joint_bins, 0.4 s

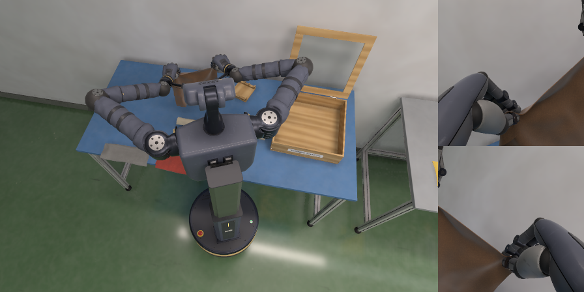R joints 97 48 -113 119 4 -48 101, 598 -100 1213, 53 23 -82, 78 25 58, 0, tips 15 41 125, 22 51 126, 4 49 126, -13 47 122, -27 48 109. L joints 106 44 -124 119 2 -47 111, 600 100 1213, 53 -23 -82, -78 25 -57, 0, tips 14 -40 124, 22 -50 125, 4 -49 125, -12 -47 122, -28 -49 110. Torso joints 885. Base. Camera -489 67 2341, 46 -7 -88, -21 -98 -4

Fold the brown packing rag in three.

128 128 128 128 128 128 128 0 128 128 128 128 128 128 128 128 128 128 128 128 128 128 128 128 128 128 128 128 128 128 0 128 128 128 128 128 128 128 128 128 128 128 128 128 128 128 128 128 128 128
